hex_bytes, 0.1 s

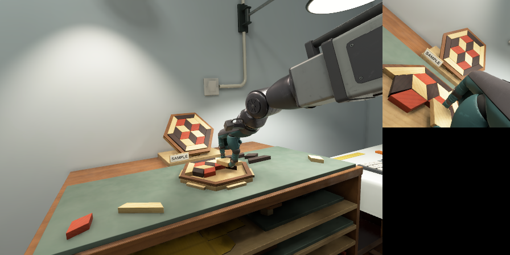R 100 183 601, -8 98 19, -39 -21 90, 13, tips 15 21 122, 16 65 122, 7 33 70, -8 28 64, -17 31 56. Base. Camera 1077, -1 13 99, 100 6 0

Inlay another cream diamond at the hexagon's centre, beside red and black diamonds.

7F97F982F7FC81B806FFF800800800800800800800800800800800800800800800800800800
